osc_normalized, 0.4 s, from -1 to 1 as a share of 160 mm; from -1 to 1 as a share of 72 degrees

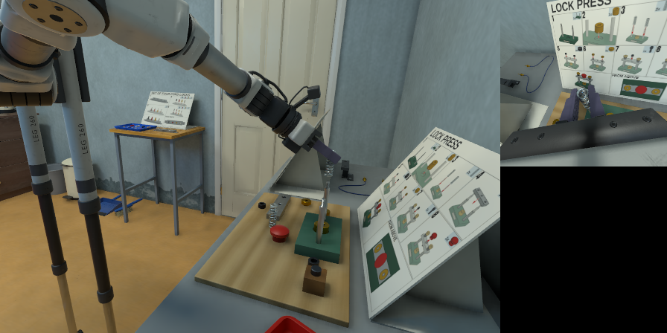R 777 359 200, 69 46 -56, 55 -83 0, 18. Base. Camera 901 -260 352, -46 84 -29, 87 49 4

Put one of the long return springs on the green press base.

[0.006, 0.003, -0.111, 0.000, 0.000, 0.000, 0.75, 0.000, 0.000, 0.000]
